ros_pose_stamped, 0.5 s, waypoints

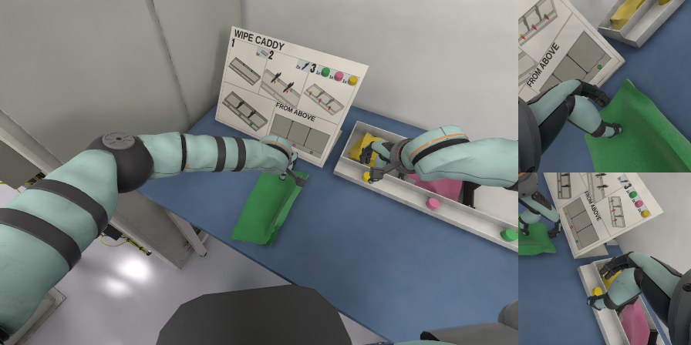R 403 -311 134, 0 0 -100, 99 -11 0, 44, tips 13 11 105, 20 68 105, 5 68 105. L 498 -141 13, 0 0 -100, -83 56 0, 44, tips 13 -11 105, 20 -67 106, 5 -68 105. Base. Camera 113 -11 578, 57 -7 -82, -11 -99 1
right_pose: {position: {x: 0.4026, y: -0.3112, z: 0.1345}, orientation: {x: 0.746, y: 0.667, z: 0.001, w: 0.002}}
right_gripper: {position: 0.0442}
right_thumb: {thumb_x: 0.0130, thumb_y: 0.0109, thumb_z: 0.1046}
right_index: {index_x: 0.0200, index_y: 0.0676, index_z: 0.1052}
right_middle: {middle_x: 0.0054, middle_y: 0.0678, middle_z: 0.1052}
left_pose: {position: {x: 0.4981, y: -0.1407, z: 0.0127}, orientation: {x: 0.468, y: -0.884, z: -0.002, w: 0.000}}
left_gripper: {position: 0.0444}
left_thumb: {thumb_x: 0.0128, thumb_y: -0.0105, thumb_z: 0.1045}
left_index: {index_x: 0.0197, index_y: -0.0673, index_z: 0.1056}
left_middle: {middle_x: 0.0053, middle_y: -0.0678, middle_z: 0.1054}
base: {forward: 0.0000, left: 0.0000, turn_left: 0.000}

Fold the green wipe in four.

right_pose: {position: {x: 0.4026, y: -0.3112, z: 0.1344}, orientation: {x: 0.745, y: 0.667, z: 0.001, w: 0.002}}
right_gripper: {position: 0.0437}
right_thumb: {thumb_x: 0.0132, thumb_y: 0.0108, thumb_z: 0.1046}
right_index: {index_x: 0.0201, index_y: 0.0671, index_z: 0.1055}
right_middle: {middle_x: 0.0054, middle_y: 0.0675, middle_z: 0.1050}
left_pose: {position: {x: 0.4974, y: -0.1405, z: 0.0088}, orientation: {x: 0.468, y: -0.884, z: -0.001, w: 0.000}}
left_gripper: {position: 0.0436}
left_thumb: {thumb_x: 0.0124, thumb_y: -0.0108, thumb_z: 0.1044}
left_index: {index_x: 0.0196, index_y: -0.0677, index_z: 0.1054}
left_middle: {middle_x: 0.0052, middle_y: -0.0680, middle_z: 0.1054}
